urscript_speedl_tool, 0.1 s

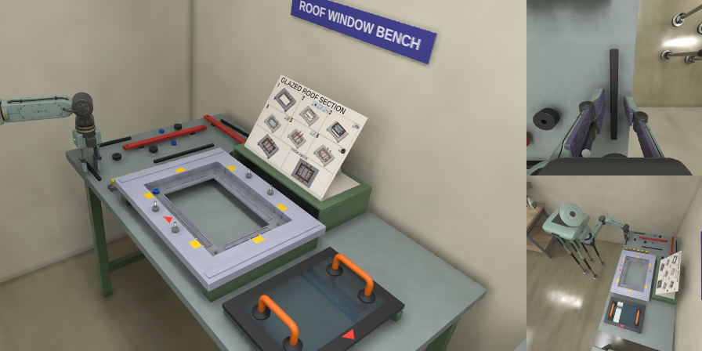R -565 929 1458, 0 100 0, -78 0 -63, 32. Base. Camera 953, 5 53 85, 100 -8 0

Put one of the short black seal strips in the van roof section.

speedl(in_tool([0.000, 0.000, 0.000, 0.00, 0.00, 0.00]), a=5)
rq_move(243)
set_base([0.000, 0.000, 0.00])
